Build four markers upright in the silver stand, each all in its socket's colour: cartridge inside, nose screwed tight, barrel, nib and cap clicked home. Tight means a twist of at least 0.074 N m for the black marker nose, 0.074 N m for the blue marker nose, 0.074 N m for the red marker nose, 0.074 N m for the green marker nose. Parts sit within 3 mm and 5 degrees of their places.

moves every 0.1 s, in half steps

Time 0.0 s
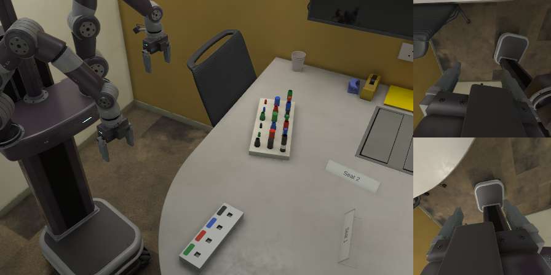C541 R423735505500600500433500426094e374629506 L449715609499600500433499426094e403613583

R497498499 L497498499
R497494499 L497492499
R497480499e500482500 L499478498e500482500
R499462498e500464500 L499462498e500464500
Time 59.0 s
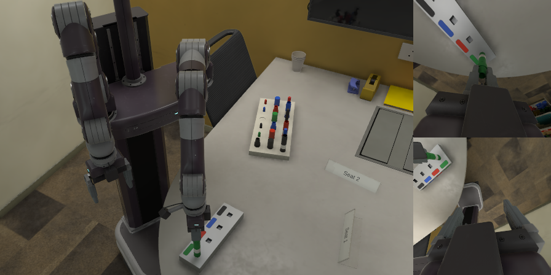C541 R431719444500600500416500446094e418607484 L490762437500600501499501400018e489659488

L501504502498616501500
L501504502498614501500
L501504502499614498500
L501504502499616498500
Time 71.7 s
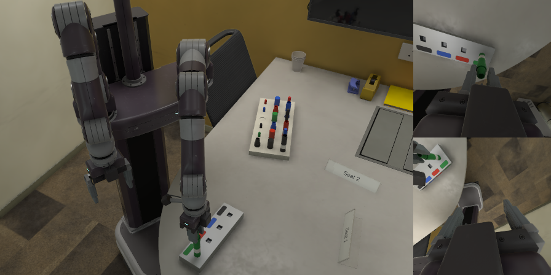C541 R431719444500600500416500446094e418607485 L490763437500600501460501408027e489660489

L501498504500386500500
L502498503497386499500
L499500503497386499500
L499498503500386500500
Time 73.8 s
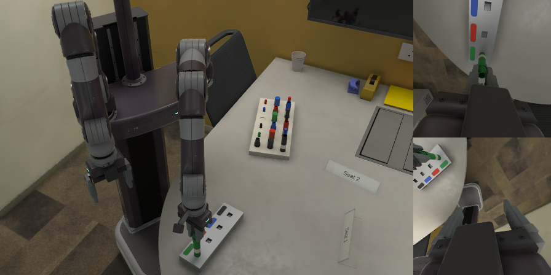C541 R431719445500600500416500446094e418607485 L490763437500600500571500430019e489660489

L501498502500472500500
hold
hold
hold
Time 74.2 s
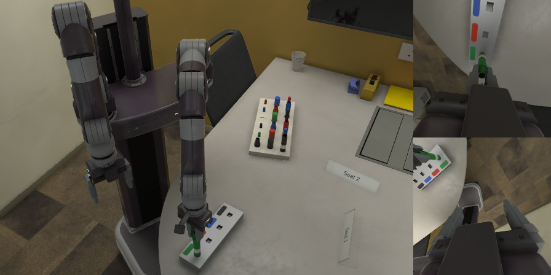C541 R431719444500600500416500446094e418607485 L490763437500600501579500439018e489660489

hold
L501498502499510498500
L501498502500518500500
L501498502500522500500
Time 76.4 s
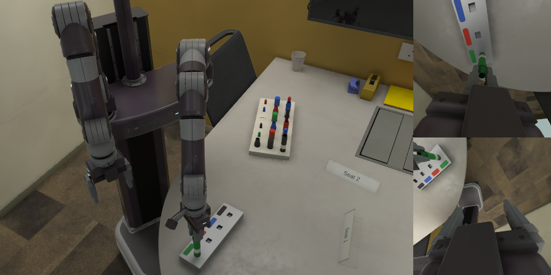C541 R431719444500600500416500446094e418607485 L490763437500600501554501416018e489660489

L499498503500502500519
L499498503500500500500
L501496502
L501488502
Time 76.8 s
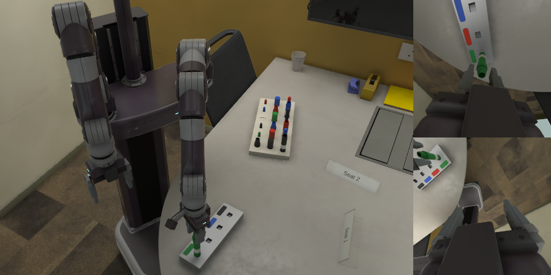C541 R431719444500600500416500446094e418607485 L490763437500600501554501416037e489660489

L502476503
L507456507
L521442510500500500489
L552448523
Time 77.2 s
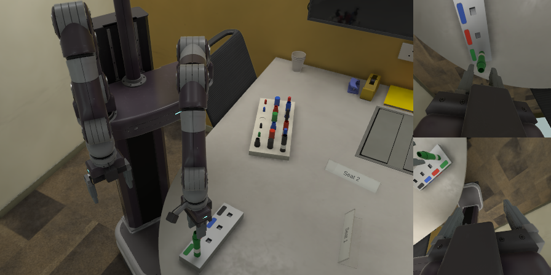C541 R431719444500600500416500446094e418607485 L492755438500600501554501416028e490653491

L583468538
L601488546
L604504551
L602512554
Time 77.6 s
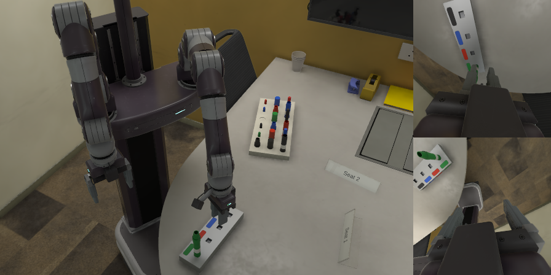C541 R431719444500600500416500446094e418607485 L511751446499600501554501416026e502646495

L600514558
L597514562
L593514567
L589514571
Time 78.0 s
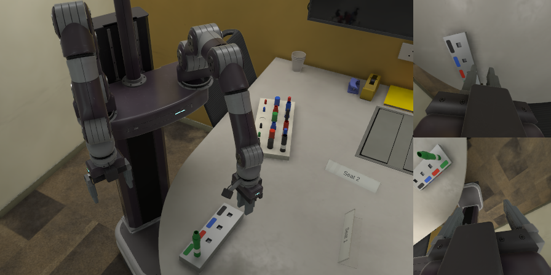C541 R431719444500600500416500446094e418607485 L531755458499600501554501416026e515645500

L588516573
L581518578
L577516583
L572516589
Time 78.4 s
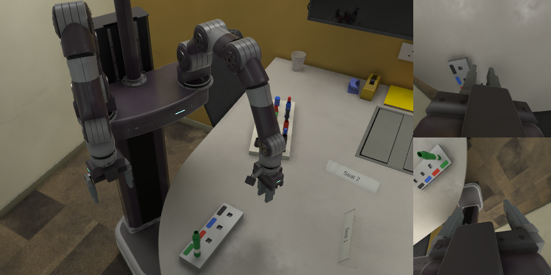C541 R431719445500600500416500446094e418607485 L548758474499600500554501416026e526644508

L565518593
L559518598
L552518602501500497500
L543518606
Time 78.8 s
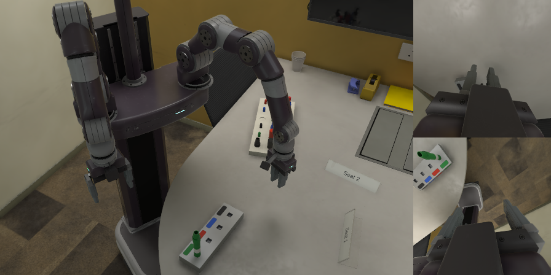C541 R431719445500600500416500446094e418607485 L561762494499600500554500416026e537644518

L534518607
L524518611
L518518613
L512516615
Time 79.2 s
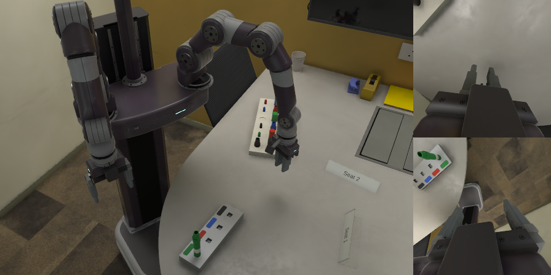C541 R431719445500600500416500446094e418607485 L567766517500600500554500416026e545644531

L505518615
L497516613
L491516615
L483516615
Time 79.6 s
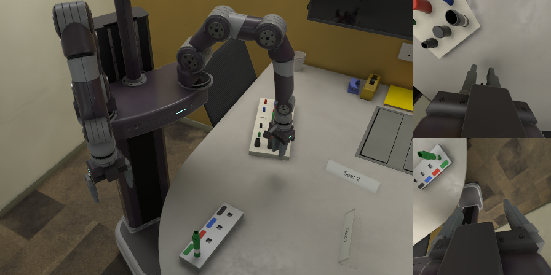C541 R431719445500600500416500446094e418607484 L567770540500600500554500416026e550645546

L479514613
L474514612
Re500498500 L471514611e494512591
Re500498500 L467516609e476516593
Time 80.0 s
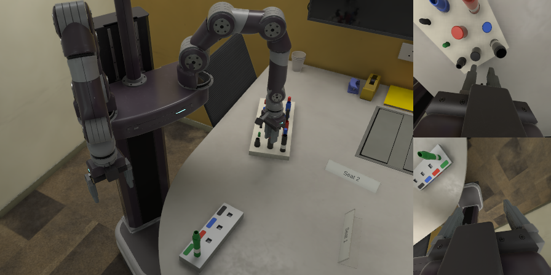C541 R431719445500600500416500446094e418607484 L562773564500600500554500416026e553647564

Re500498500 L467516604e463518588
Re500498500 L469516591e459520576
Re500498500 L476518572e463522559
Re500498500 L484518547e471522536
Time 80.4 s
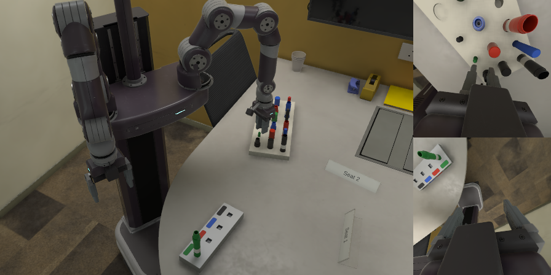C541 R431719445500600500416500446094e418606484 L556777582500600500554500416026e547651580

Re500498500 L491516526e479520519
Le490512507
Le491504501
L501498502e496502501
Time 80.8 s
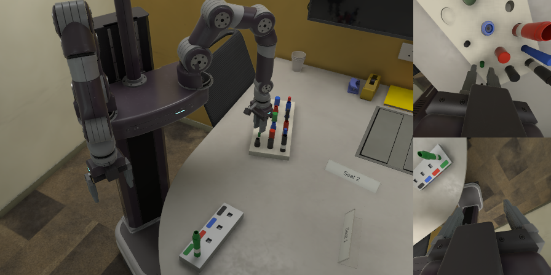C541 R431719445500600500416500446094e419606484 L555780585500600500554500416026e546653583

Le493502500
hold
hold
hold
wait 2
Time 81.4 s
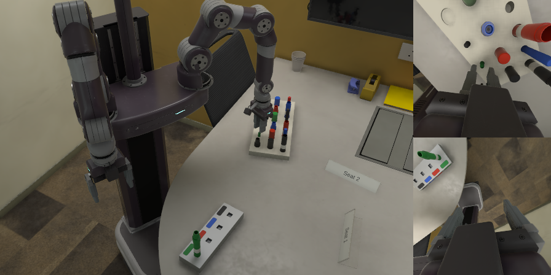C541 R431719445500600500416500446094e419606484 L555780586500600500554500416026e545654582

L498500497
Le496502498
hold
hold
